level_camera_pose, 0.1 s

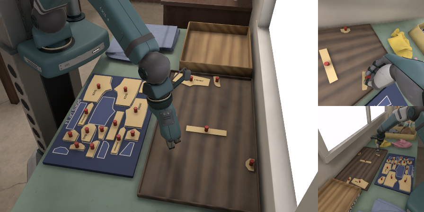R 30 663 606, -1 89 45, 25 44 -86, 8, tips 15 35 124, 24 58 125, 6 58 126. Base. Camera 738, 0 67 74, 100 0 0
R508666401499589545525544414008t500500500i500500500m500500500 B500500500

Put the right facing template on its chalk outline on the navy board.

R496665400517586548494550414006t500502499i500499500m500499500
